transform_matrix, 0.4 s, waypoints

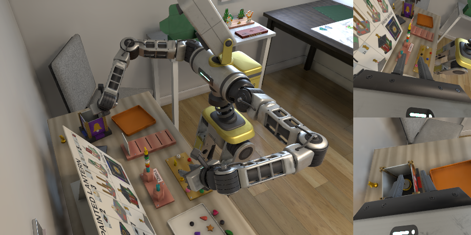R 530 -291 126, 11 -70 -70, -99 -15 -1, 45. L 379 341 262, 13 -80 -58, -99 -16 0, 32. Base. Camera 678 885 1003, -34 -69 -64, -89 45 -1
right matrix: 0.105 -0.988 0.114 0.530 -0.696 -0.155 -0.702 -0.291 0.711 -0.006 -0.703 0.126; gripper: 0.045
left matrix: 0.094 -0.987 0.132 0.379 -0.572 -0.162 -0.804 0.341 0.815 0.000 -0.580 0.262; gripper: 0.032
base: 0.000 0.000 0.000

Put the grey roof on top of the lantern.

right matrix: 0.246 -0.935 0.257 0.550 -0.660 -0.356 -0.662 -0.253 0.710 -0.006 -0.704 0.159; gripper: 0.091
left matrix: 0.092 -0.987 0.129 0.379 -0.571 -0.159 -0.805 0.340 0.816 0.001 -0.578 0.262
base: -0.001 0.000 0.000
